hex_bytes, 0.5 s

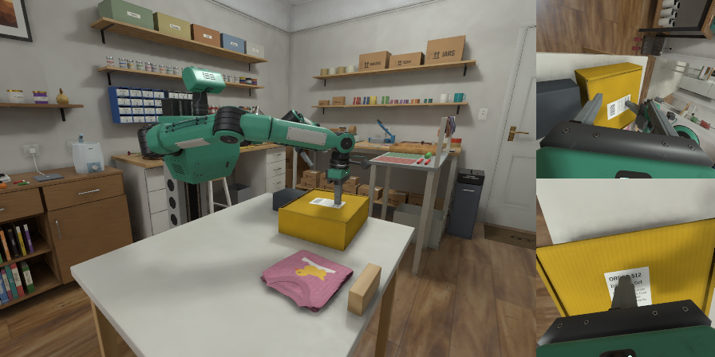R 248 300 852, 1 100 -1, -54 0 -84, 0. L 206 176 1046, 50 72 -48, 52 -69 -50, 80. Base. Camera 401, 0 25 97, 100 0 0

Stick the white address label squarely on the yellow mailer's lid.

79D80076E800800800FED800800801800800800460800800800
